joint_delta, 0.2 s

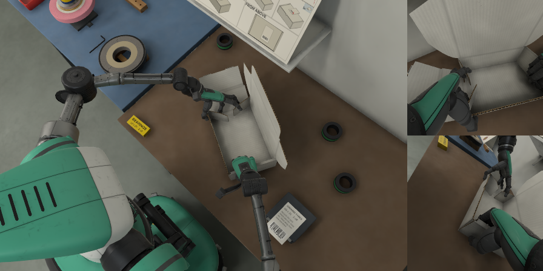R joints 59 57 -66 115 73 -54 -10, 456 -113 22, 0 -3 -100, 48 88 -2, 9, tips 16 35 123, 21 60 125, 4 60 126, -12 62 121, -27 60 109. L joints 85 48 -89 91 96 -44 27, 553 89 54, -30 -42 -86, -92 36 15, 96, tips -3 -8 118, 31 -133 106, 3 -131 107, -11 -55 122, -31 -125 83. Torso joints 221. Base. Camera 235 -327 1183, 19 33 -92, 71 -70 -11

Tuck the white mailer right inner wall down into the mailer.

R486514506504510530485491t503527487i499486494m500489495r500497499l500498500 L499494499489509490494500t500498500i496501501m502502501r500500500l500500500
